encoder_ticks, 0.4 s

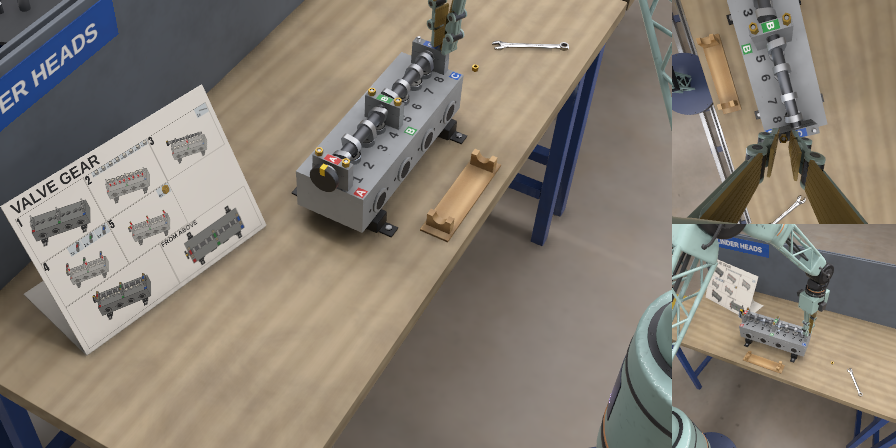R joints 30 34 97 0 49 -97, 707 -390 203, 0 0 -100, 92 -39 0, 20. Torso joints 120. Camera 59 1106 1438, 35 -58 -74, -86 -51 0
2389,2430,3154,2049,2609,943,20,120

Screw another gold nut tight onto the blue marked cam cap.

2389,2430,3154,2048,2609,579,0,120
